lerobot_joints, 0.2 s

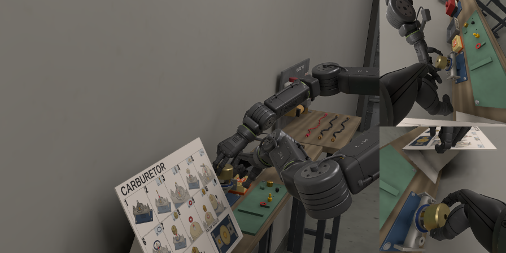R joints 86 24 -108 86 62 -32 3, 594 -2 107, 34 -12 -93, 34 94 0, 53, tips 12 7 104, 20 73 105, 5 73 105, -8 36 47, -18 35 43. L joints 48 55 -68 124 29 -50 11, 497 128 128, 44 13 -89, -52 84 -14, 17, tips 14 -18 90, 14 -60 91, 5 -37 62, -8 -34 56, -18 -33 50. Torso joints 857. Base. Camera 95 1419 661, 39 -88 -27, -91 -42 5
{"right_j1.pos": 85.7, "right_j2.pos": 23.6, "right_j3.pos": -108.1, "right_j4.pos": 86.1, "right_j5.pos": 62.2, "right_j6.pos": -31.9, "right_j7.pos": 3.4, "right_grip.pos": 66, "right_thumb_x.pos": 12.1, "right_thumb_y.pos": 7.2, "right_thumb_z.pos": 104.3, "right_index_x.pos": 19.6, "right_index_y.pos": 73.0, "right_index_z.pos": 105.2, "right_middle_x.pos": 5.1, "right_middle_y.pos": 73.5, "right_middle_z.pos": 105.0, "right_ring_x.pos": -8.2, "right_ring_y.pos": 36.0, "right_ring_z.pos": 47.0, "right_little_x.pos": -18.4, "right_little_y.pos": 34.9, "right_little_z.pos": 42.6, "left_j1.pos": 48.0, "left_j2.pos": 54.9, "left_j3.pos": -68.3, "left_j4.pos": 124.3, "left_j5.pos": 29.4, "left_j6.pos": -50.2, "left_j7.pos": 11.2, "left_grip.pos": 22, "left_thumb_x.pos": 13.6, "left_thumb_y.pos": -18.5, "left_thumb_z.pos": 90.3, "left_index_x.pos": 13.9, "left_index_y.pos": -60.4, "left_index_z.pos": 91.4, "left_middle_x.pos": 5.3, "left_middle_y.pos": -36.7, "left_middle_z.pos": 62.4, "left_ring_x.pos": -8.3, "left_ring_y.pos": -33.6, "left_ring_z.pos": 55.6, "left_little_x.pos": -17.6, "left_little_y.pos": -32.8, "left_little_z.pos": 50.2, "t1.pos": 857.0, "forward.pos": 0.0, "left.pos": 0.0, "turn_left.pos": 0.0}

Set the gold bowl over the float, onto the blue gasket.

{"right_j1.pos": 84.2, "right_j2.pos": 23.3, "right_j3.pos": -108.3, "right_j4.pos": 85.0, "right_j5.pos": 60.7, "right_j6.pos": -31.0, "right_j7.pos": 3.7, "right_grip.pos": 48, "right_thumb_x.pos": 14.1, "right_thumb_y.pos": 20.3, "right_thumb_z.pos": 103.3, "right_index_x.pos": 18.9, "right_index_y.pos": 66.2, "right_index_z.pos": 105.2, "right_middle_x.pos": 5.2, "right_middle_y.pos": 66.6, "right_middle_z.pos": 104.1, "right_ring_x.pos": -8.3, "right_ring_y.pos": 35.7, "right_ring_z.pos": 47.2, "right_little_x.pos": -18.1, "right_little_y.pos": 34.9, "right_little_z.pos": 42.6, "left_j1.pos": 48.0, "left_j2.pos": 54.9, "left_j3.pos": -68.3, "left_j4.pos": 124.3, "left_j5.pos": 29.4, "left_j6.pos": -50.2, "left_j7.pos": 11.2, "left_grip.pos": 22, "left_thumb_x.pos": 13.7, "left_thumb_y.pos": -18.1, "left_thumb_z.pos": 90.2, "left_index_x.pos": 13.9, "left_index_y.pos": -60.0, "left_index_z.pos": 91.4, "left_middle_x.pos": 5.3, "left_middle_y.pos": -36.2, "left_middle_z.pos": 62.4, "left_ring_x.pos": -8.4, "left_ring_y.pos": -33.8, "left_ring_z.pos": 55.2, "left_little_x.pos": -18.1, "left_little_y.pos": -32.8, "left_little_z.pos": 50.7, "t1.pos": 857.1, "forward.pos": -0.1, "left.pos": 0.0, "turn_left.pos": 0.0}
